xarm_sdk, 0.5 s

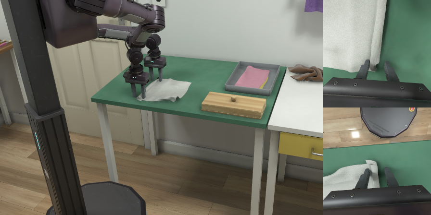R 368 74 14, 0 0 -100, -54 84 0, 39. L 542 180 13, 1 0 -100, -53 85 0, 39. Base. Camera -430 -1384 862, 47 74 -49, 82 -57 -7
right.set_servo_cartesian([368.0, 74.2, 14.3, 179.9, 0.0, -147.7])
right.set_gripper_position(302)
left.set_servo_cartesian([542.1, 180.5, 13.2, -179.8, 0.3, -148.1])
left.set_gripper_position(300)
base.move(0.0, 0.0, 0.0)

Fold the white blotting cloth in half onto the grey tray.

right.set_servo_cartesian([364.2, 79.7, 10.4, 179.9, 0.0, -148.0])
right.set_gripper_position(403)
left.set_servo_cartesian([537.4, 187.0, 11.0, -179.7, 0.0, -148.1])
left.set_gripper_position(404)
base.move(-0.2, 0.1, 0.0)
